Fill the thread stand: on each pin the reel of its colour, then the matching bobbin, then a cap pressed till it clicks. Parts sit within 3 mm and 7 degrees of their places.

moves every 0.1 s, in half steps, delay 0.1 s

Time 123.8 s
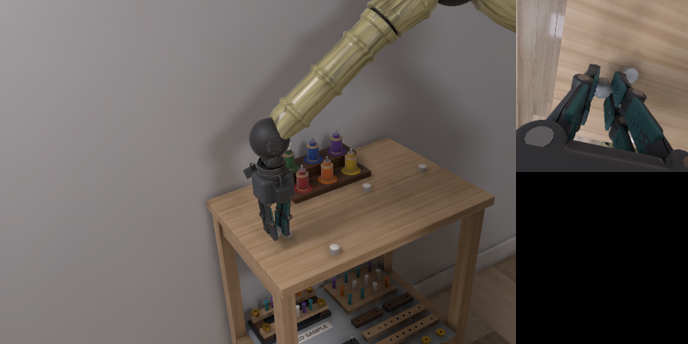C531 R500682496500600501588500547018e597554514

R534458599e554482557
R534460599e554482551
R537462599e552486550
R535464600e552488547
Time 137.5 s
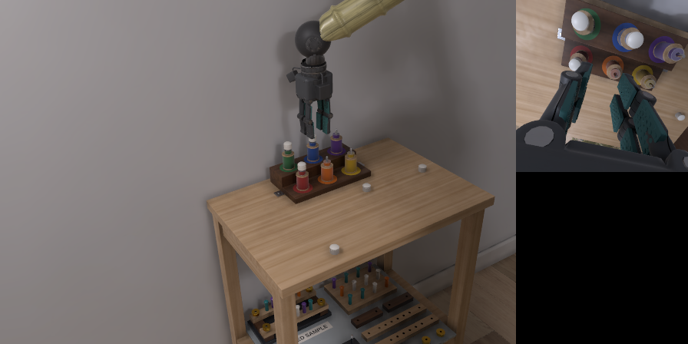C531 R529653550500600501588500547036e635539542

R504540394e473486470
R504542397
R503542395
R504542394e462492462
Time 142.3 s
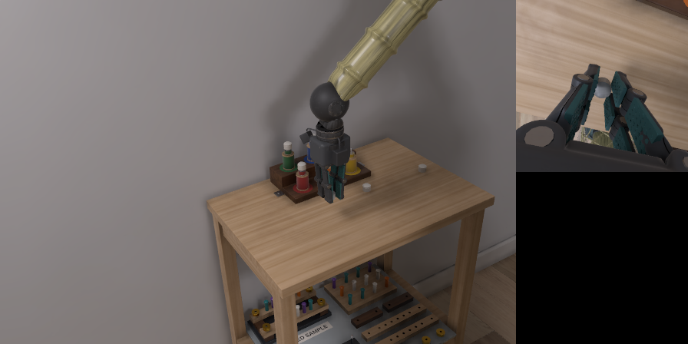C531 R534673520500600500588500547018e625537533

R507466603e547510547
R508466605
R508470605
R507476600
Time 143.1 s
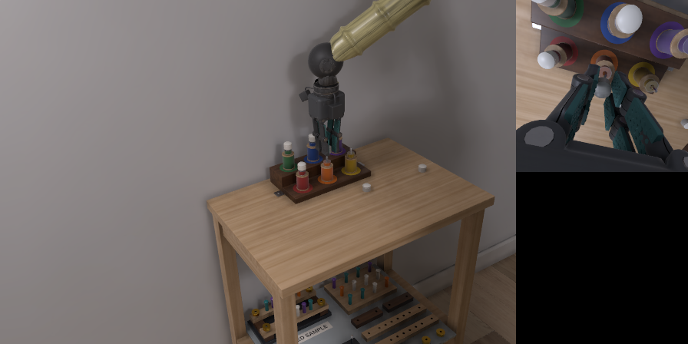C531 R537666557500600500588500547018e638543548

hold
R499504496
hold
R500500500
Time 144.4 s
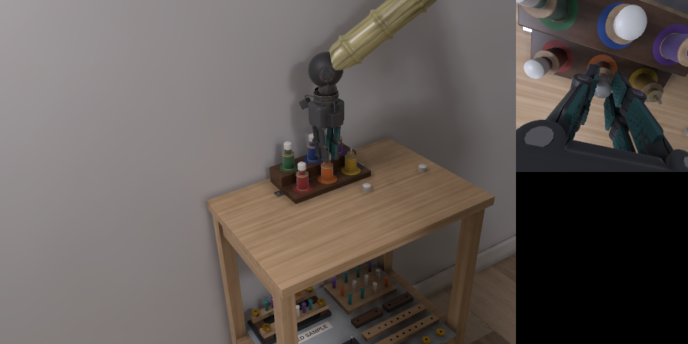C531 R537672557500600500588500547018e636547548

R500526500
R500530500e496518510
hold
hold
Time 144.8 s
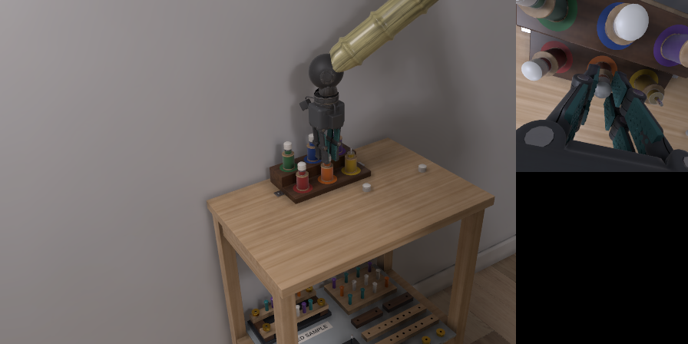C531 R537672557499600501588500547018e635547549

hold
R500518500
R500508500
R500502500
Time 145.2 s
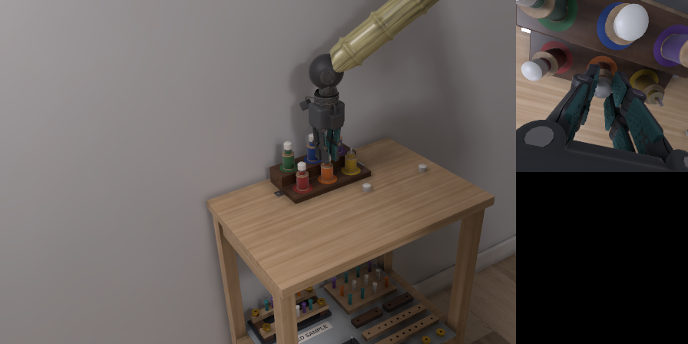C531 R537672557499600501588500547018e635547549

R500500500499500499517
hold
R499498499
hold
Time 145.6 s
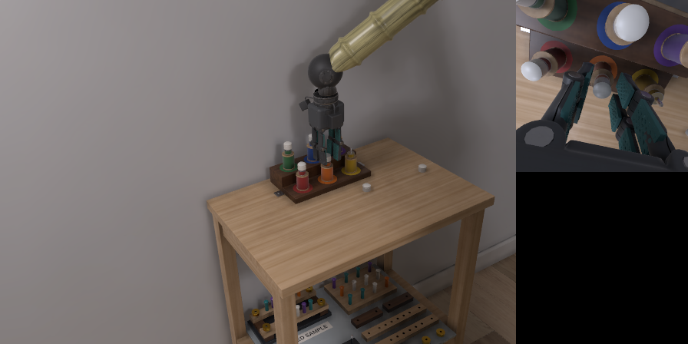C531 R536673557500600500588500547036e635547549

R501498499
hold
hold
hold
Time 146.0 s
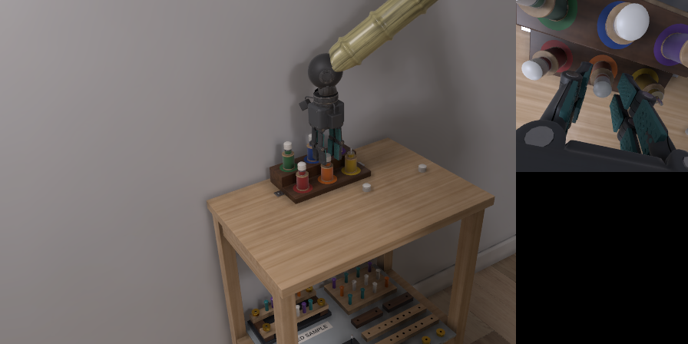C531 R537672557500600500588500547036e635547549

R500486500
R501472499
R506452497
R514444492e530468496
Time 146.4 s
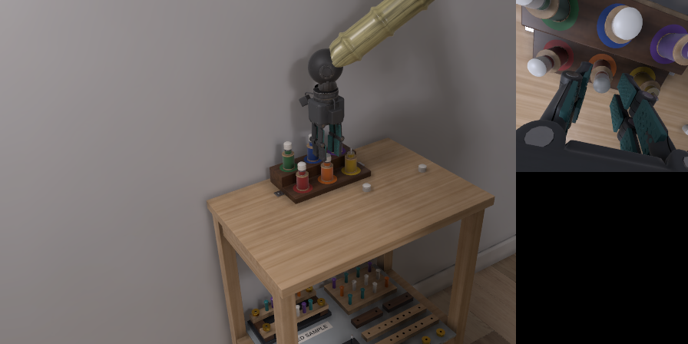C531 R537668557500600500588500547036e636545548

R530460487e538468499
R548492480e537474500
R562526475e534480503
R569550470500500500500e528488506
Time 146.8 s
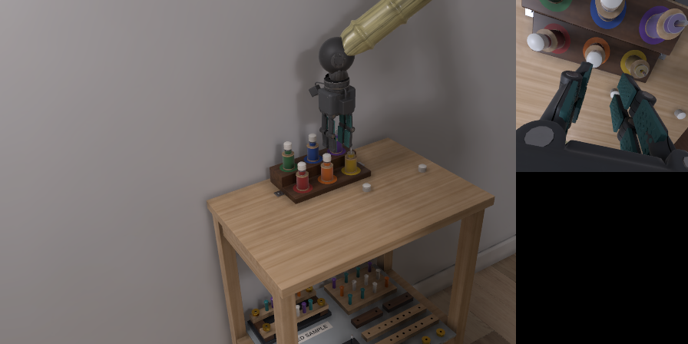C531 R545663554500600500588500547036e644539548

R569566470e518496507
R564572473e507504507
R547570479e493512507
R531564486e486518506
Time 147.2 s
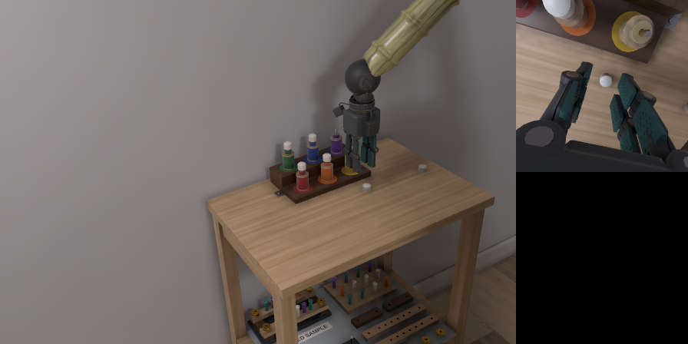C531 R559677548500600500588500547036e648537549

R514546492
R504526499
hold
R500502500
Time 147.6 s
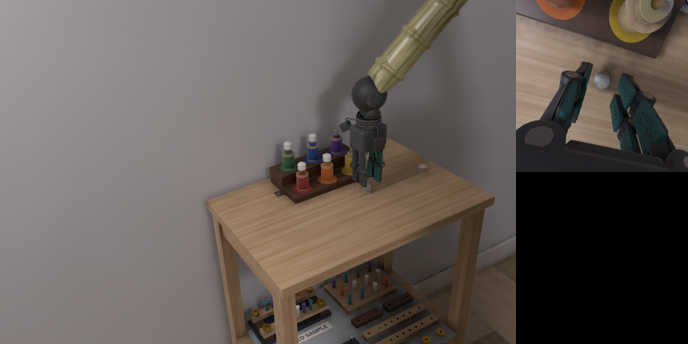C531 R562686547500600500588500547036e645541549

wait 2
R499502499
R499506499
R500510500
R500512500
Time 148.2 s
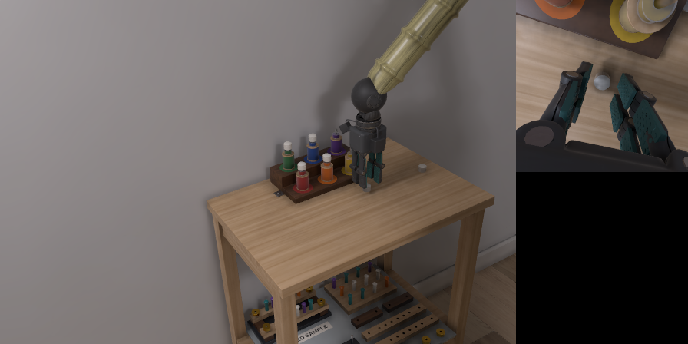C531 R562687547500600500588500547036e644541549

R500512500
R500512500
R500510500
R500510500
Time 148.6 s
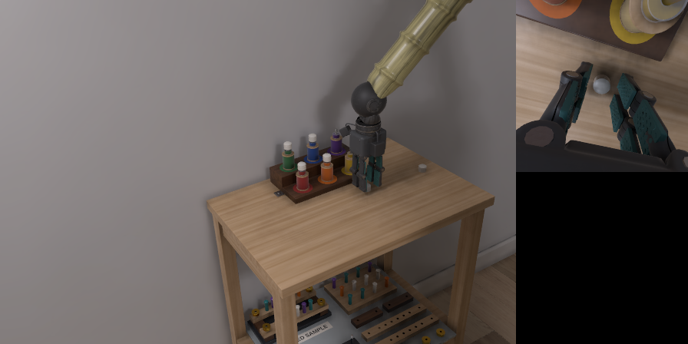C531 R562689547500600500588500547036e643543550

R500510500
R500512500
R499510499
hold
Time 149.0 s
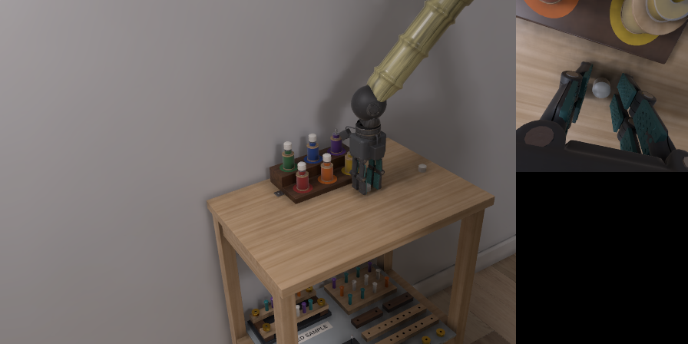C531 R562692547500600500588500547036e641544550

hold
R501498499500500500472
hold
R500500500
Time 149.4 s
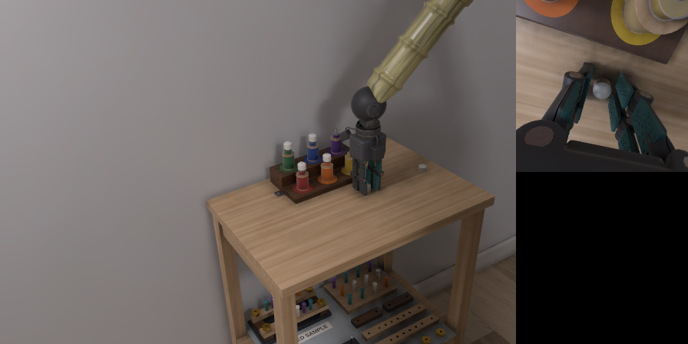C531 R562692547500600500588500547022e641544550

hold
hold
hold
R500488500e510496504
R499470501e520488503
